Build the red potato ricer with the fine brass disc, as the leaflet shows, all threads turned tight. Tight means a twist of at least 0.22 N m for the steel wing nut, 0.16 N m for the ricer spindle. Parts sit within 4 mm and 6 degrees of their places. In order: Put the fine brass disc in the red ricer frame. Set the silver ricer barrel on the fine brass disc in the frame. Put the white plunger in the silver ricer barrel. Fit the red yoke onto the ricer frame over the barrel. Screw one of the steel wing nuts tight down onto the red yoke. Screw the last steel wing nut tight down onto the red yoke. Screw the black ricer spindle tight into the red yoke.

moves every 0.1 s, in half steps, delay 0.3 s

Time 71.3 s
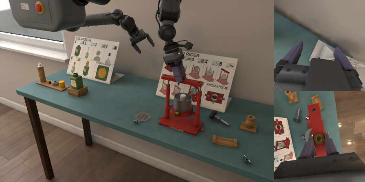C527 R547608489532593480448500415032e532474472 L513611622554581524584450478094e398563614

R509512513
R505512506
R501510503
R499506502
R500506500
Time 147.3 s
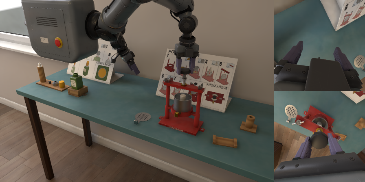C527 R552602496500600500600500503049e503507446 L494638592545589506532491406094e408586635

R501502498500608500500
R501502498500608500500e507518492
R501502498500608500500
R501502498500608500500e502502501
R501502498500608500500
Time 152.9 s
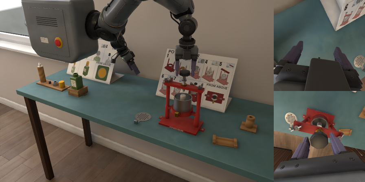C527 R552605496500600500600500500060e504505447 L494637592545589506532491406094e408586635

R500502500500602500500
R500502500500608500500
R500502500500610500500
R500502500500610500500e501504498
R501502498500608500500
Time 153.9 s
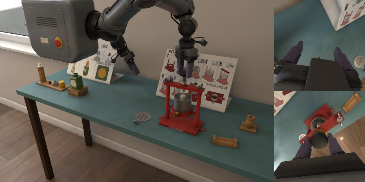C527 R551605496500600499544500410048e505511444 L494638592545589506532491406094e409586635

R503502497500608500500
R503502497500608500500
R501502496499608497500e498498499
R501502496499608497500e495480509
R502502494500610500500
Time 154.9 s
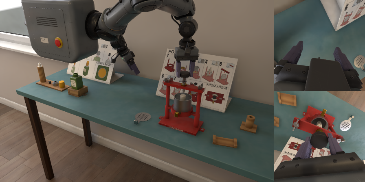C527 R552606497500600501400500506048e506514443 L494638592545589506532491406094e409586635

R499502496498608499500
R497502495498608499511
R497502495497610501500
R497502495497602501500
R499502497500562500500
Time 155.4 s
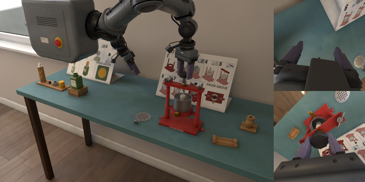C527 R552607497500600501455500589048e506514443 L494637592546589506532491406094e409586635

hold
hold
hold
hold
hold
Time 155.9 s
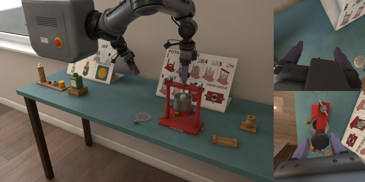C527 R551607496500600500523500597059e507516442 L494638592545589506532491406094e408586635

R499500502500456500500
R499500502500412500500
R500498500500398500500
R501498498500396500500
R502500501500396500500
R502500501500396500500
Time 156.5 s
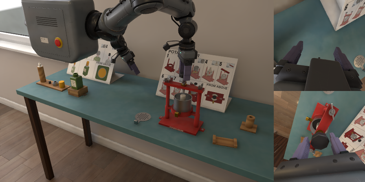C527 R551607496500600500480500598059e506515442 L494638592545589506532491406094e408586635

R500500500500396500500
R500500500500396500500
R500500500500398500500
R500500500500396500500
R498500499500396500500
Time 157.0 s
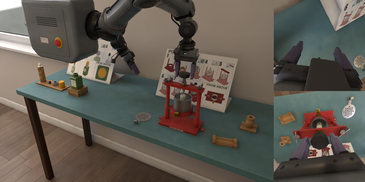C527 R552607496500600500406500535059e506511445 L494638592545589506532491406094e408586635

R500500500500398500500
R500500500500398500500
R500498500500396500500e496492505
R500498500500396500500
R500500500500396500500
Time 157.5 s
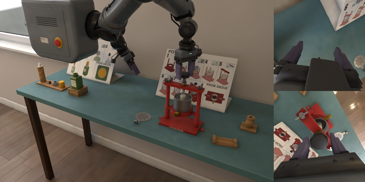C527 R552607496500600500419500441059e505506447 L494638592545589506532491406094e408586635

R500500500500396500500e502506494
R500500500500396500500
R500500500500398500500e500498500
R500500500500398500500
R500500500500396500500e499504497
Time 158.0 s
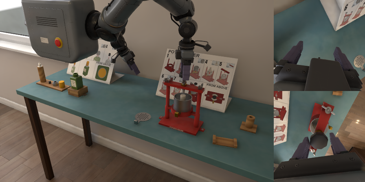C527 R552607496500600500507500400059e505505448 L494637592546589506532491406094e409586635

R500500500500396500500e500514492
R500500500500396500500
R500500500500396500500
R500500500499396502500
R500500500499398502479e504510495
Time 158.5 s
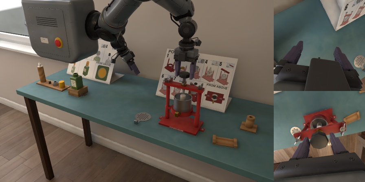C527 R551607496500600500587500452059e505506447 L494638592545589506532491406094e408586635

R500500500500398500500e502518488
R500500500500412500500
R500500500500484500500
R500500500500564500500
R498502499500598500500
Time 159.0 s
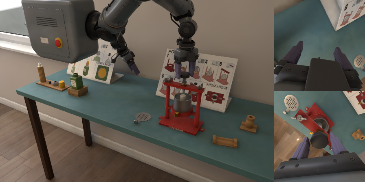C527 R551607496500600500589500546059e505505448 L494638592545589506532491406094e409586635

R500502500500604500500
R500502500500604500500e504518487
R501502498500604500500
R501502498500604500500
R501502498500604500500
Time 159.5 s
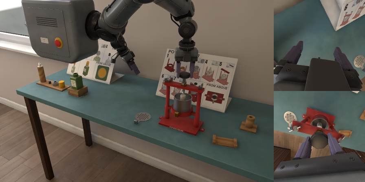C527 R551607496500600499598500483049e505507447 L494637592545589506532491406094e409586635

R501502498500604500500
R501502498501604498500
R501502498501604498500e501518490
R501502498500604500500
R501502496500604500500
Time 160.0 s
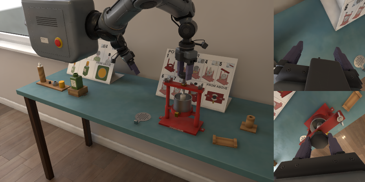C527 R551608497500600500538500408049e506511445 L494638592545589506532491406094e408586635

R501502496500604500500
R501502496500604500500e498500499
R501502496500604500500e498490506
R501502496500604500500
R501502496498604499500
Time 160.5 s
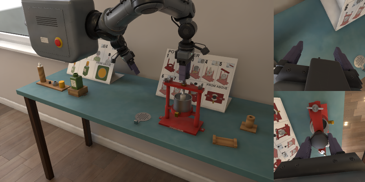C527 R551608497500600500443500418049e507515443 L494638592545589506532491406094e408586635

R501502496498604499500
R501502496498604499500
R499502496500604500500e495490503
R499502496500604500500
R499502496498604499500
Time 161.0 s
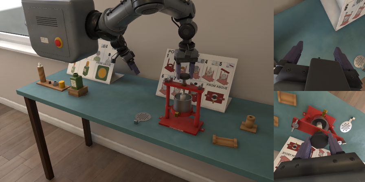C527 R552609497500600500400500503049e507515443 L494638592545589506532491406094e408586635

R499502496498604499500
R499502496498604499500
R499502496498606499500
R499502496500606500500
R499504497500602500500e500488506
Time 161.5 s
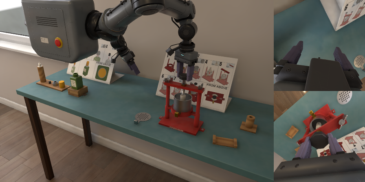C527 R552609497500600500448500586049e507516442 L494637592545589506532491406094e409586635

R499504497499564502500
R499502497499524502500
R499502497500508500500
hold
hold
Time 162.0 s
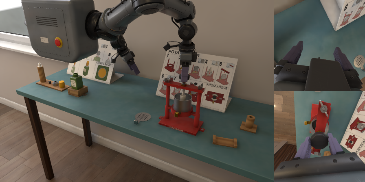C527 R552610497500600500521500598049e508515443 L494638592546589506532491406094e408586635

R501502498500502500515
hold
hold
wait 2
R500500500
hold
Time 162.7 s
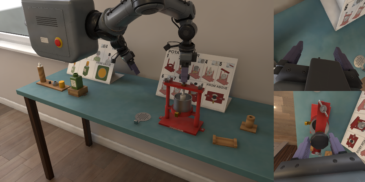C527 R552610496500600500523500597062e507515443 L494638592545589506532491406094e408586635

hold
R500476500
R501454498500500500530
R507450492498500499500
R517456486497500495500
R534474471495500488500
R550496455493500483500
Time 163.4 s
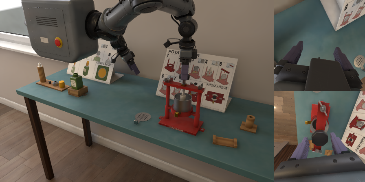C527 R552605496500600500523500597064e505514442 L494637592545589506532491406094e408586635

R564508440492500479500
R575512433491500474500
R580514430490500472500
R578516430488500471500
R575514433490500472500
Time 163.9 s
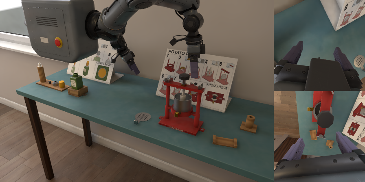C527 R563600486513599495523502597094e502511442 L494638592545589506532491406094e408586635

R567512439491500474500
R553508451491500481500
R537506468494500486500
R519504485
hold
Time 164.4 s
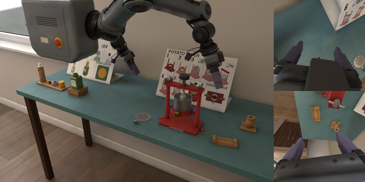C527 R583603468537592486524505597094e500513440 L494638592545589506532491406094e408586635

R500500500
hold
hold
hold
hold
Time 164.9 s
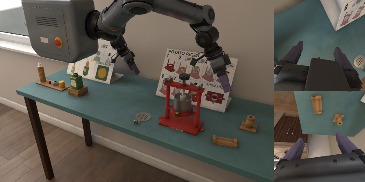C527 R588604463542589484525506597094e500514439 L494638592545589506532491406094e408586635

hold
hold
hold
hold
hold
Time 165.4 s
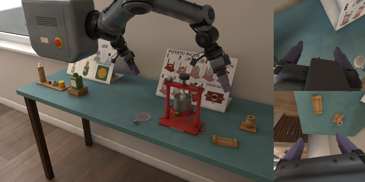C527 R588604463542589484525506597094e500514439 L494638592545589506532491406094e408586635

done
